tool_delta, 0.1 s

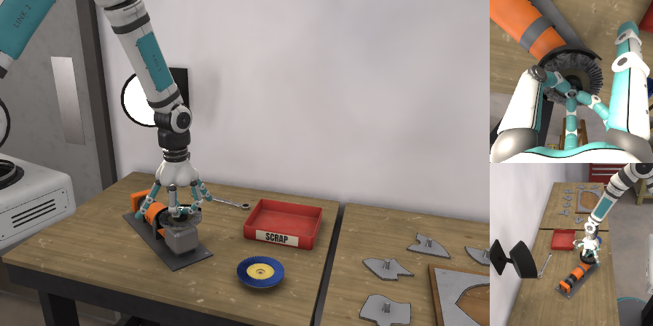R -166 495 904, 1 100 0, 51 0 -86, 16, tips 0 -16 132, 98 -32 141, 9 14 132, -9 12 132, -98 -32 141. Base. Camera 1480, 0 37 93, 100 0 0

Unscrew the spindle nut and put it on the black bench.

R500500500500500449485t500506496i500500500m496494496r503496497l499499498
